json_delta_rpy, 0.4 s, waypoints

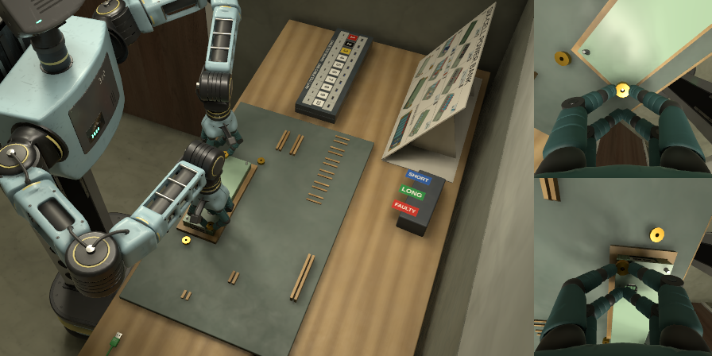R 407 -101 61, 0 1 -100, -100 4 0, 12, tips 18 -14 130, 19 14 130, -19 5 127, -19 -5 127. L 364 110 60, -1 1 -100, -78 -62 0, 12, tips 18 13 130, 19 -15 131, -19 -5 128, -19 5 128. Base. Camera 716 -782 1199, -15 58 -80, 97 25 0

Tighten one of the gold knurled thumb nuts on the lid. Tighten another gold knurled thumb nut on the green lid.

{"right": {"position": {"x": 8.5, "y": -2.6, "z": 0.3}, "rotation": {"roll": -0.3, "pitch": 0.0, "yaw": -27.0}, "grip": 0.00, "thumb": {"thumb_x": 0.5, "thumb_y": 21.9, "thumb_z": -10.6}, "index": {"index_x": 0.0, "index_y": -33.2, "index_z": -20.8}, "middle": {"middle_x": 0.0, "middle_y": -24.0, "middle_z": -16.3}, "ring": {"ring_x": 0.0, "ring_y": 23.9, "ring_z": -16.3}}, "left": {"position": {"x": 7.9, "y": 3.1, "z": 0.5}, "rotation": {"roll": 0.0, "pitch": 0.1, "yaw": -26.4}, "grip": 0.00, "thumb": {"thumb_x": -0.4, "thumb_y": -22.1, "thumb_z": -11.1}, "index": {"index_x": 0.0, "index_y": 34.5, "index_z": -21.3}, "middle": {"middle_x": 0.0, "middle_y": 24.8, "middle_z": -17.0}, "ring": {"ring_x": 0.0, "ring_y": -24.3, "ring_z": -16.4}}}
